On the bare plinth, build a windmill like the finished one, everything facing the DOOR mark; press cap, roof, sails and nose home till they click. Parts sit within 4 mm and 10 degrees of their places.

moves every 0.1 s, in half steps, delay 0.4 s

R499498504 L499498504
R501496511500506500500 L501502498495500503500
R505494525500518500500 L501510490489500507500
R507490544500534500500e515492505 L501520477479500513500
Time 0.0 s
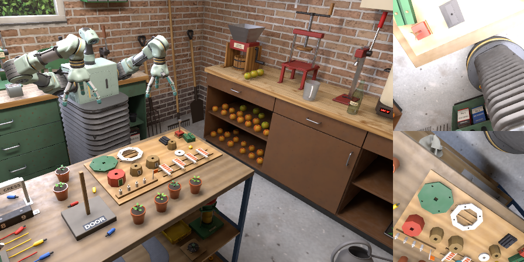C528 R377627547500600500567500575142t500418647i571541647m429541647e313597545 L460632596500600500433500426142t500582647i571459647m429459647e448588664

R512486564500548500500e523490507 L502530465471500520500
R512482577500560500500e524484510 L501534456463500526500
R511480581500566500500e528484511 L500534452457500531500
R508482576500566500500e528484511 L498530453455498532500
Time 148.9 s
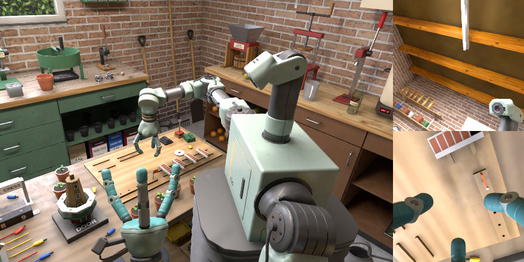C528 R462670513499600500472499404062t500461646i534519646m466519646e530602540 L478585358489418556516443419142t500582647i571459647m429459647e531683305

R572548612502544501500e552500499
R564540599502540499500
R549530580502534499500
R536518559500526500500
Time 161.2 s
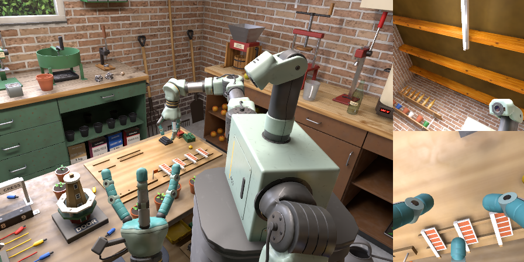C528 R480675560496600495600504493060t500462646i532519646m467519647e549601541 L478585358489418556516443419142t500582647i571459647m429459647e531683305

R576526588507458498500e487510500
R559518568505466497500e483510501
R544512549505476497500e484510499
R529506530502486499500
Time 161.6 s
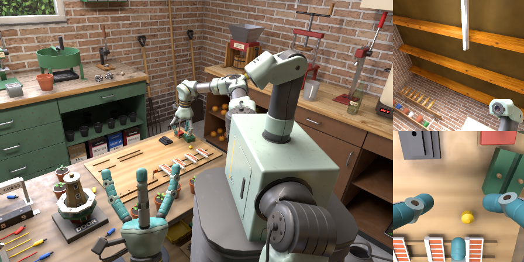C528 R496682581498600497597503525060t500462646i532519646m467519647e551602541 L478585358489418555516443419142t500582647i571459647m429459647e531683305

hold
hold
hold
hold
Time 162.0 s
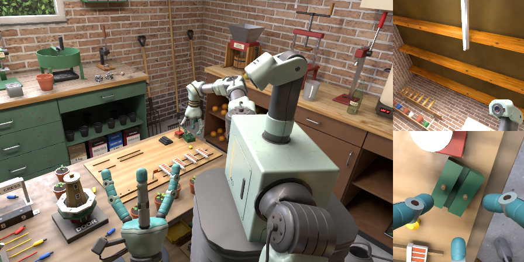C528 R506686592500600500590500543060t500462646i532519646m467519647e549604541 L478585358489418555516443419142t500582647i571459647m429459647e530683305

hold
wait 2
R501496496
hold
hold
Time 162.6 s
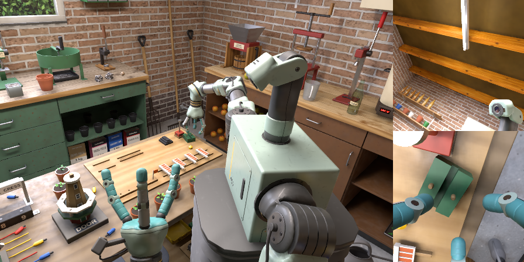C528 R507686593500600500590500544060t500462646i532519646m467519647e549604541 L478585358489418555516443419142t500582647i571459647m429459647e531683305

hold
Rt500491501i498499501m503498500
Rt500492501m502499501
Rt500492501m502499501
Rt500492500i497498500m503499500
Rt500492500i497498500m504498500
Rt500492500m504498500
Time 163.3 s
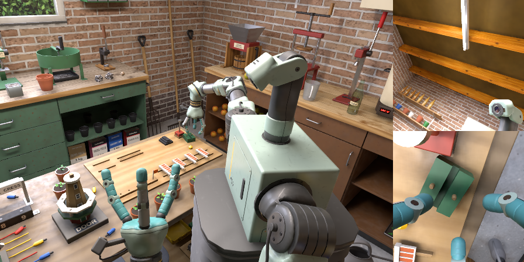C528 R507686593500600500590500544062t500457647i532518647m468518647e549604541 L478585358489418555516443419142t500582647i571459647m429459647e531683305

Rt500492499i497498500m503498500
Rt500493499i497498500m504498499
Rt500496500i497498500m504498500
Ri497498500m504498500
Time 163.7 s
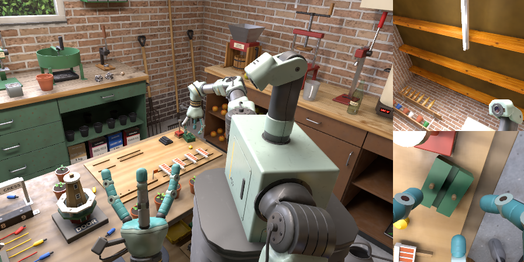C528 R507686593500600500590500544063t500449647i529517647m470517647e549604541 L478585358489418555516443419142t500582647i571459647m429459647e531683305

Ri497498500m503498500
Ri496498500m503498500
hold
R502498499500498500500
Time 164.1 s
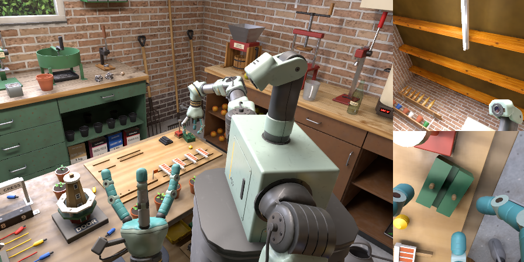C528 R507686593500600500590500544063t500440647i525514647m475514647e549604541 L478585358489418555516443419142t500582647i571459647m429459647e531683305

R500508500
R498522499
R496532499500498500500
R499538498
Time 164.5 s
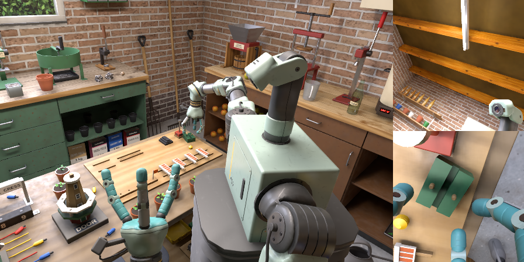C528 R507686593500600500590500544057t500440647i521512647m479512647e549604541 L478585358489418555516443419142t500582647i571459647m429459647e531683305

R497532497
R495522494
R495510494
hold
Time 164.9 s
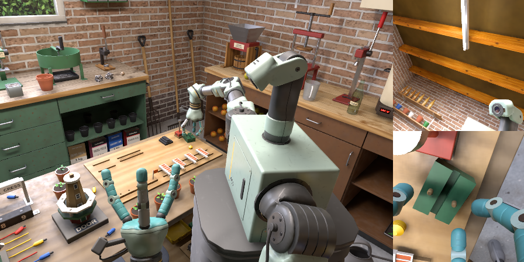C528 R506691593500600500589500545057t500440647i521512647m479512647e546605541 L478585358489418555516443419142t500582647i571459647m429459647e531683305

hold
hold
Rt500513500
Rt500519500
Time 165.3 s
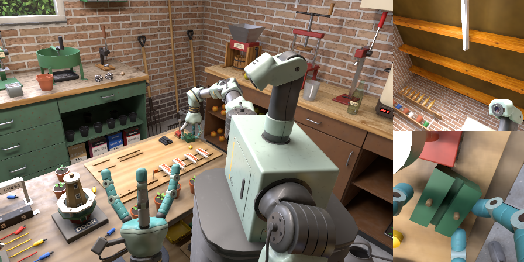C528 R506695593500600500589500545057t500440647i521512647m479512647e544606541 L478585358489418555516443419142t500582647i571459647m429459647e531683305

hold
Rt500514498m500500499
Rt500519497i501497499m499497498
Rt500523495i501494498m499494497
Rt500525494i501490497m499490497
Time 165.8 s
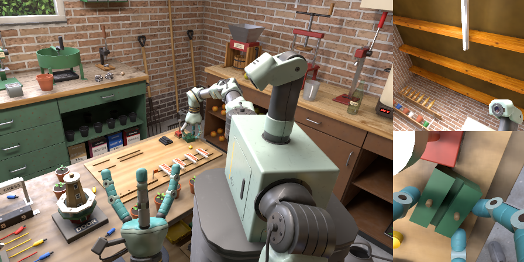C528 R505695593500600500589500545050t500451647i521514647m479514647e544606541 L478585358489418555516443419142t500582647i571459647m429459647e531683305

Rt500526493i501486497m500485498
Rt500527492i500483497m501482498
hold
hold
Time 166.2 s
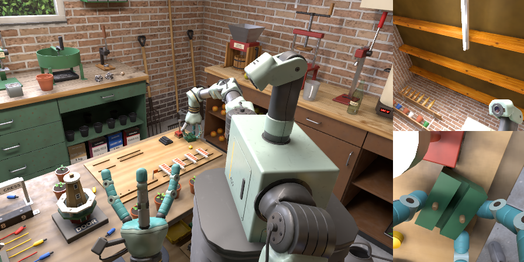C528 R505695593500600500589500545050t500457647i521517647m478517646e544606541 L478585358489418555516443419142t500582647i571459647m429459647e531683305

hold
R500478494
R495460484
R477446458500498500500
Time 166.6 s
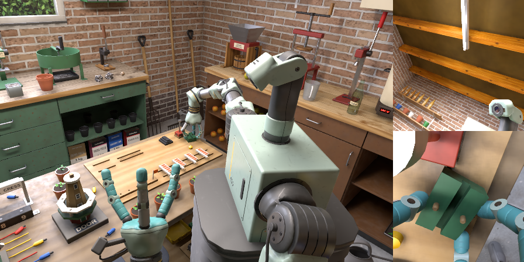C528 R505695593500600500589500545049t500457647i522517646m479517647e544606541 L478585358489418555516443419142t500582647i571459647m429459647e531683305

R460440427500496500500e540478500
R443436401500494500500e534482498
R434432388500494500500
R429430382500494500500
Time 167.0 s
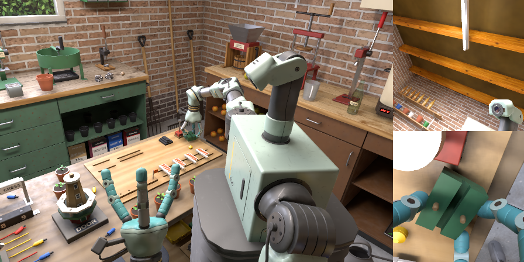C528 R504690591500600500589500545049t500457647i522517646m479517647e547604541 L478585358489418555516443419142t500582647i571459647m429459647e531683305

R430430380500494500500
R430430380499494502500
R430432380499494502500
R431432378500494500500e461502503
